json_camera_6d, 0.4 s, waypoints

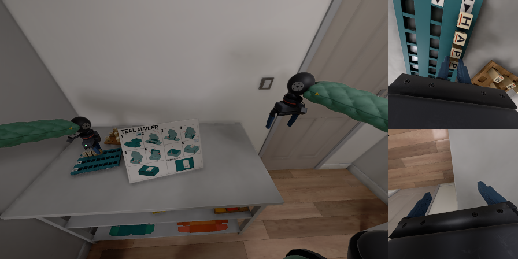R 430 -23 657, 0 78 63, -99 9 -12, 110. L -614 136 832, 0 78 63, -25 -61 75, 19. Base. Camera 1478, 0 -78 -63
{"right": {"position": [0.430, -0.023, 0.657], "rotation": [0.147, 0.623, -0.769, -0.989, 0.092, -0.115], "gripper": 0.110}, "left": {"position": [-0.614, 0.136, 0.832], "rotation": [-0.969, 0.154, -0.191, -0.245, -0.609, 0.754], "gripper": 0.019}, "base": [0.000, 0.000, 0.000]}

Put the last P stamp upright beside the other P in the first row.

{"right": {"position": [0.431, -0.023, 0.657], "rotation": [0.147, 0.623, -0.768, -0.989, 0.092, -0.115], "gripper": 0.110}, "left": {"position": [-0.615, 0.138, 0.834], "rotation": [-0.969, 0.152, -0.192, -0.245, -0.610, 0.754], "gripper": 0.009}, "base": [0.000, 0.000, 0.000]}
